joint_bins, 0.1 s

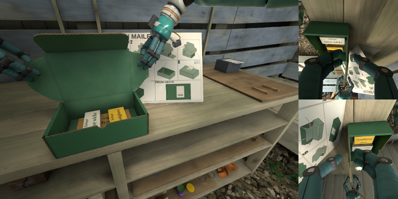R joints 76 48 -52 62 106 -78 -155, 598 -152 961, 4 57 -82, -100 3 -3, 24, tips 0 -21 145, 12 20 147, -12 20 147. L joints 76 48 -52 62 107 -77 -155, 597 152 961, 3 -58 -82, 100 2 3, 23, tips 0 21 146, 12 -20 147, -12 -20 146. Torso joints 480. Base. Head -20 30. Camera 193 -31 1059, 81 -30 -50, -34 -94 0

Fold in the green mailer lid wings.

128 128 128 128 128 128 128 28 128 128 128 128 128 128 128 128 128 128 128 128 128 128 128 128 25 128 128 128 128 128 128 128 128 128 128 128 128 128 128 128
